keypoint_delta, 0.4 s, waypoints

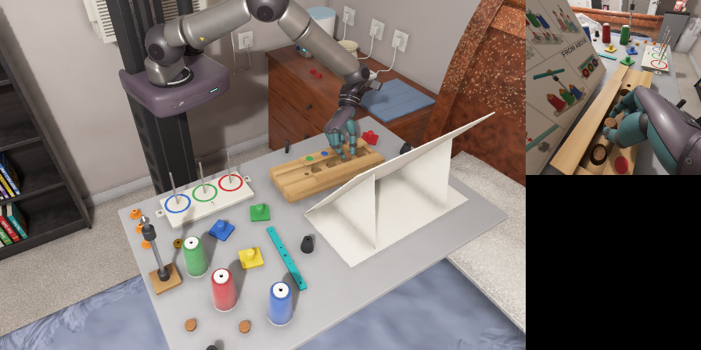R 240 699 841, 28 84 -47, -85 -1 -52, 9, tips 16 29 124, 15 62 125, 6 44 68, -9 41 60, -21 40 54. Base. Camera 754, -1 68 73, 100 1 0

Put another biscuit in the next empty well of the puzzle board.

R501512500505500502497500497t500499500i500501500m500500500r500499501l500500500 B500500500
